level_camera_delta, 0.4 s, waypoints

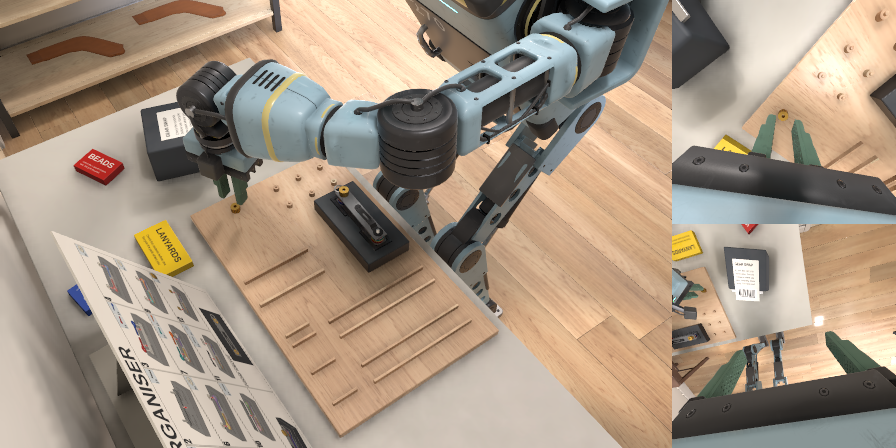R -234 521 1019, 0 100 0, -55 0 84, 110. L -193 803 720, 0 100 0, 89 0 -46, 24. Base. Camera 860, -2 78 63, 100 3 0

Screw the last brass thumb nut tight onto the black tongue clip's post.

R500500500 L498507500500480500500 B500500500
